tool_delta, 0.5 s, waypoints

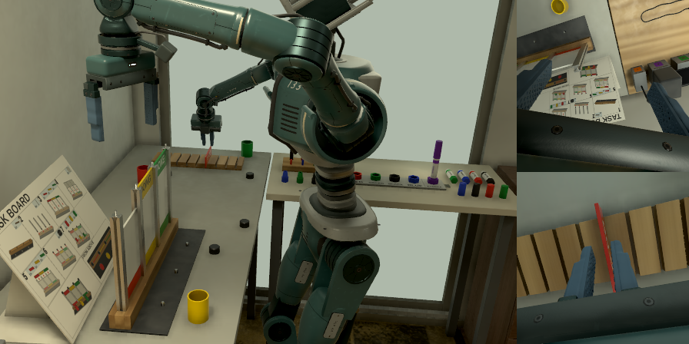R -173 673 1975, 2 93 38, 100 0 -8, 20. L -217 273 878, 0 100 0, -56 0 -83, 110. Base. Camera 763, 1 37 93, 100 -3 0

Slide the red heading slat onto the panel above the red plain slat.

R480500540500500500496 L500500501500500500500 B500500500
